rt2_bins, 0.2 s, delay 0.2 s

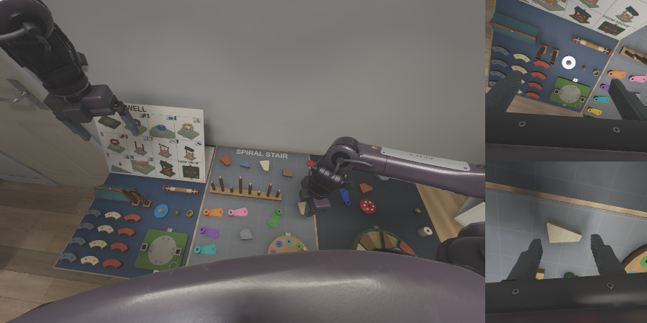R 339 -272 55, 0 0 -100, -100 -1 0, 60. L 497 279 346, 0 0 -100, 0 -100 0, 110. Base. Head -8 56. Camera 126 -10 704, 55 -8 -83, -14 -99 0

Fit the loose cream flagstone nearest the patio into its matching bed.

0 129 129 111 128 128 128 115 128 128 128 128 128 128 0 128 128 128 128 128
